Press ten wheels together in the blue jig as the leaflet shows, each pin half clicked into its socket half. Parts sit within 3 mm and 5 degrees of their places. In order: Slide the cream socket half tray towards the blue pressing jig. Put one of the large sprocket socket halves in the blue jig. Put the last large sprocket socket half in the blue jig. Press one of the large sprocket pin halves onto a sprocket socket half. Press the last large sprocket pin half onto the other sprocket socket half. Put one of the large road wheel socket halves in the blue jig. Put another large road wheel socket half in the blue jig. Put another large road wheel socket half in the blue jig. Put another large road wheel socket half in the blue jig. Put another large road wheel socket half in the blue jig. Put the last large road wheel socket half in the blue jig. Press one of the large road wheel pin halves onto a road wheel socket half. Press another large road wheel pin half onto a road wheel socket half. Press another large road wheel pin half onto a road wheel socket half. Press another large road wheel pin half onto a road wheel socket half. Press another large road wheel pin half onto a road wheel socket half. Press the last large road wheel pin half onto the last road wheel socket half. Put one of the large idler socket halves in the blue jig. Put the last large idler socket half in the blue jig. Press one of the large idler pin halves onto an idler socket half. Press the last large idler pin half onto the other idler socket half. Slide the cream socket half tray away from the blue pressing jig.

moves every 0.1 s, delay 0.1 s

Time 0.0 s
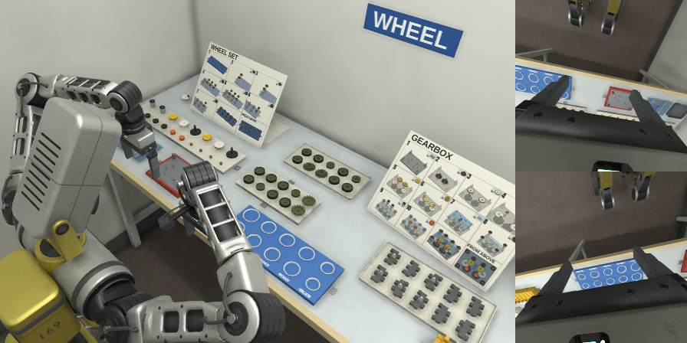C543 R471697396500600500426500567110e498655330 L422689455500600500426500567110e356647481

hold
B501500498
B502500491
B504500482
B506500472
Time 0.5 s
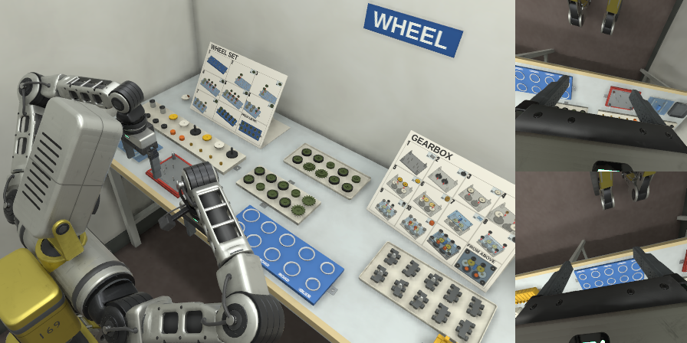C543 R472697395500600500427500568110e497655329 L424689455500600500427500568110e357647482

B509500464
L501500500 B511499456
B513499448
R501500499 B514499441
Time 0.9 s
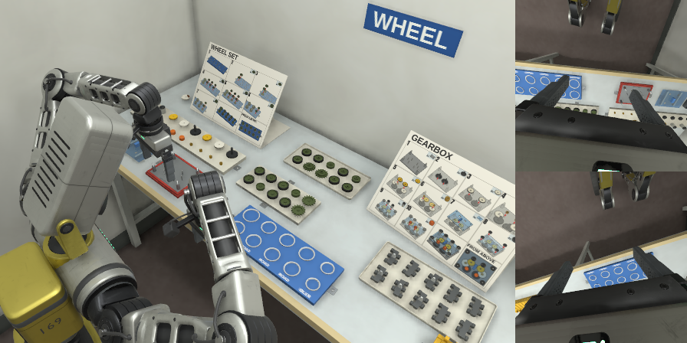C543 R476697388500600500435500576110e494655320 L435689453500600500436500576110e371647487

R500500499 B515499435
B517499430
B518499426
B519499423
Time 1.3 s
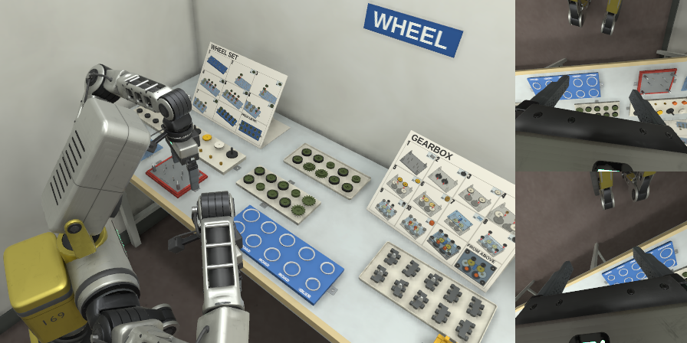C543 R481697374500600500452500588110e486655305 L455689447500600500452500588110e397647492

L500500499 B519499420
R500500499 B519499418
B519498417
B520498418
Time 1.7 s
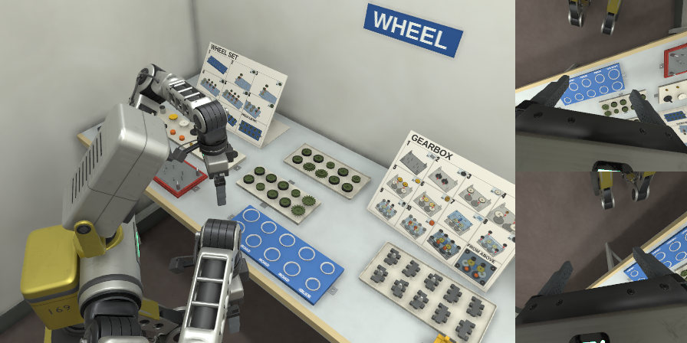C543 R484697357500600500475500597110e473655289 L476689434500600500475500597110e430647492

B519498420
B518499423
B517499427
B517499432
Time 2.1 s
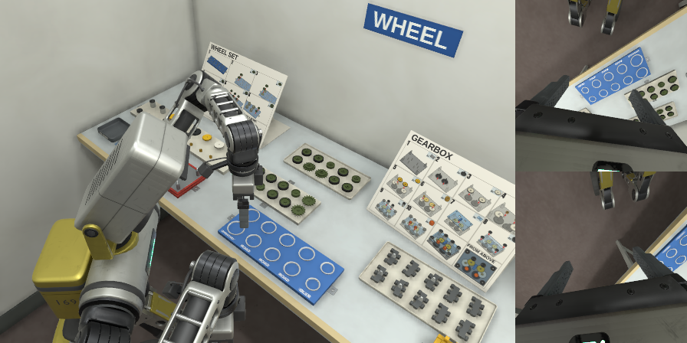C543 R483697340500600500498500600110e455656277 L493689417500600500498500600110e463647484

B515499437
B513499443
B512500450
R500500501 B510500459
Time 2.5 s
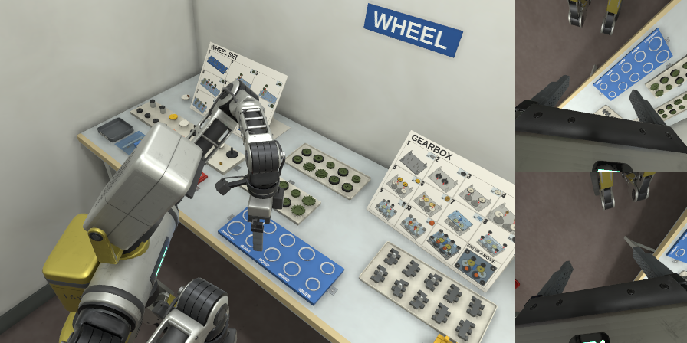C543 R479697327500600500517500599110e440656270 L503689401500600500517500599110e487647472

R501500501 B508500467
L500500501 B506500475
B504500484
R501500501
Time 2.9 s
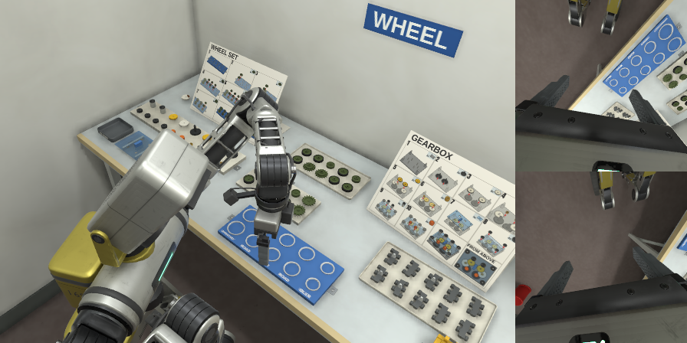C543 R476697322500600500526500597110e431655268 L507689393500600500526500597110e499647464

L500500501 B501500502
B502500510
B504500518
L500500500 B505500527
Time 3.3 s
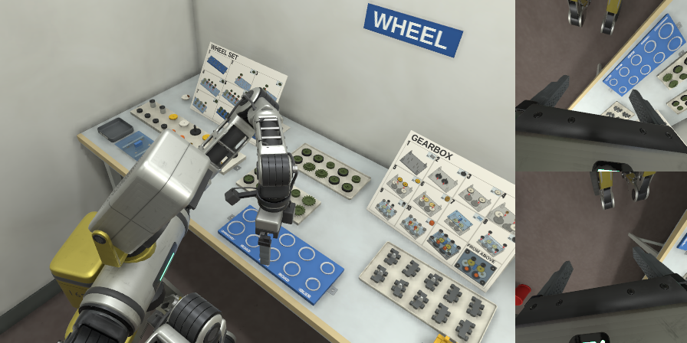C543 R478697322500600500524500597110e432655268 L508689394500600500524500597110e500647464

B507500534
B509500541
L500500501 B510500548
B511501555
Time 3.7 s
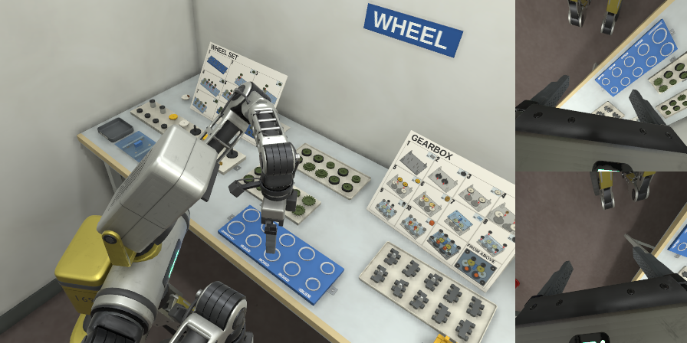C543 R488697328500600500514500599110e446655269 L510689402500600500514500599110e495647470

R500500501 B512501561
B514501566
B514501570
B515501574
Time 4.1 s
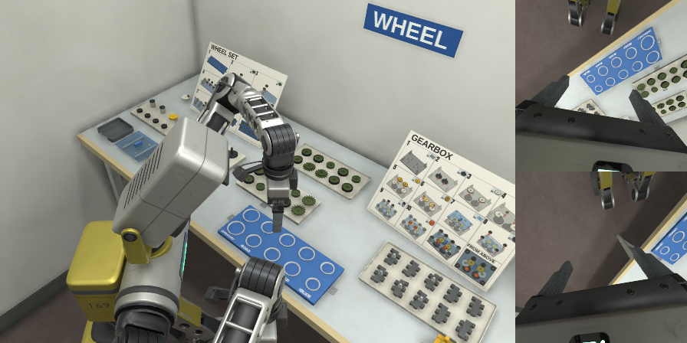C543 R504697341500600500495500600110e473655274 L511689418500600500495500600110e484647481

B516501578
B517501581
B517501583
B516501583
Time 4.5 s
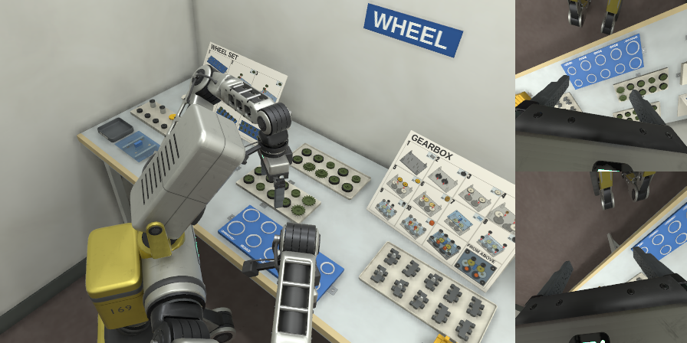C543 R519697360500600500471500596110e504655288 L508689437500600500471500596110e467647492

B516502583
B517502583
R500500501 B517501582
B516501580
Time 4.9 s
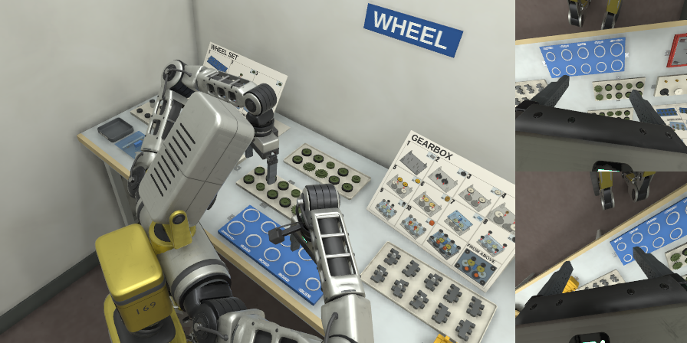C543 R530697384500600500448500586110e533655310 L500689456500600500448500586110e447647499

B515501577
B515501573
B514501569
B513501564
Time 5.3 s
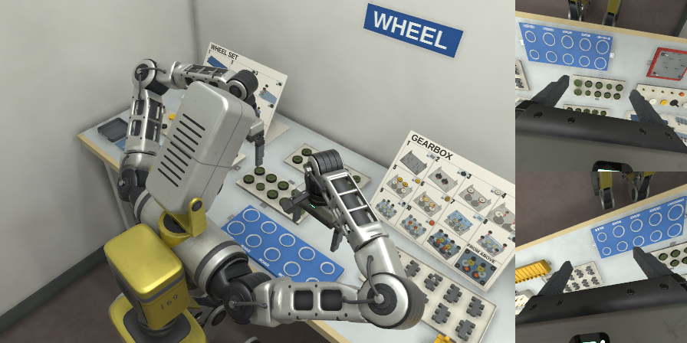C543 R534697408500600500430500572110e555655337 L489689470500600500430500572110e427647500

B512501559
L500500500 B511500552
B509500545
R501500499 B507500538
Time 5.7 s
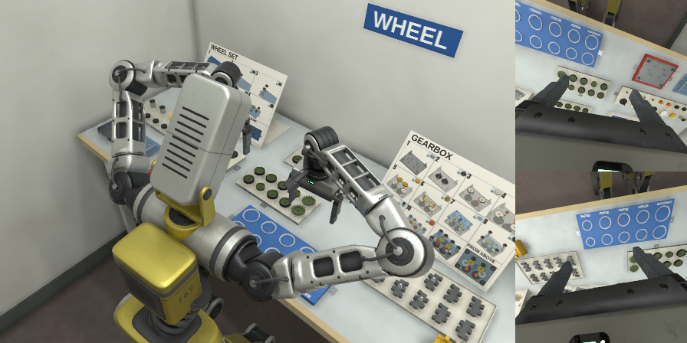C543 R534697426500600500419500559110e567655361 L479689480500600500419500559110e412647499

B506500532
B505500524
B504500516
R500500499 L501500499
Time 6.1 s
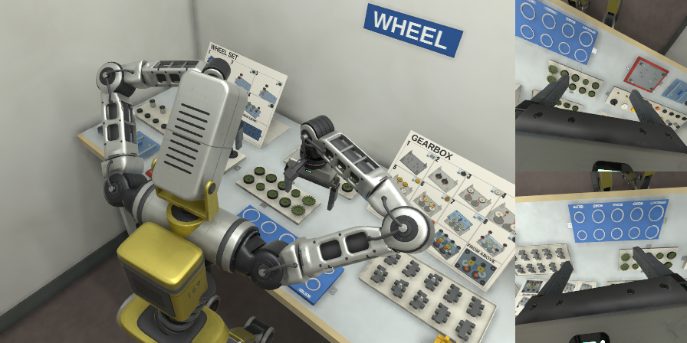C543 R533697435500600500414500552110e572655374 L473689484500600500414500552110e404647496

hold
hold
hold
hold
